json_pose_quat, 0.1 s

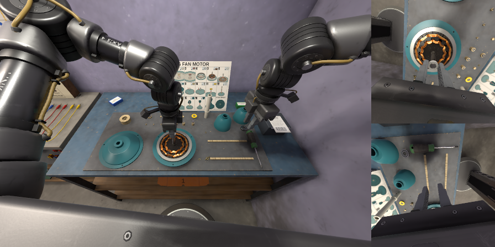R 470 -213 209, 1 0 -100, -96 -27 -1, 24. L 435 95 154, 0 0 -100, 100 10 0, 25. Base. Head 6 50. Camera 127 8 587, 64 6 -77, 10 -100 0
{"right": {"position": [0.470, -0.213, 0.209], "rotation": [0.003, -0.797, 0.604, -0.002], "gripper": 0.024}, "left": {"position": [0.435, 0.095, 0.154], "rotation": [0.001, 0.671, 0.741, 0.001], "gripper": 0.025}, "base": [0.000, 0.000, 0.000], "head": [0.099, 0.872]}

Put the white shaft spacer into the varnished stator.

{"right": {"position": [0.471, -0.213, 0.209]}, "left": {"position": [0.435, 0.095, 0.142], "gripper": 0.019}}
